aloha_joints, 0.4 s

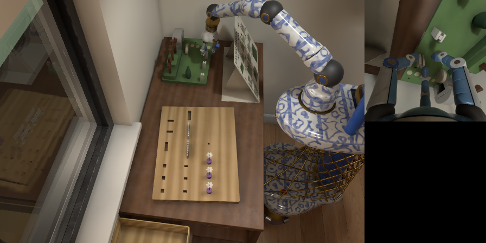R joints 35 58 0 62 4 55 -36, 578 -352 100, 11 -1 -99, 99 -3 11, 30, tips 0 -23 147, 20 11 147, -20 11 147. Torso joints 548. Base. Camera 485 1036 1299, 11 -60 -79, -99 -13 -4
[0.612, 1.004, -0.008, 1.084, 0.073, 0.962, -0.620, 0.21, 0.000, -0.023, 0.147, 0.020, 0.011, 0.147, -0.020, 0.011, 0.147, 0.548, 0.000, 0.000, 0.000]

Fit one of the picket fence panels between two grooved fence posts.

[0.448, 0.869, -0.017, 1.353, 0.059, 0.839, -0.482, 0.21, 0.000, -0.023, 0.147, 0.020, 0.011, 0.147, -0.020, 0.011, 0.147, 0.548, 0.000, 0.000, 0.000]
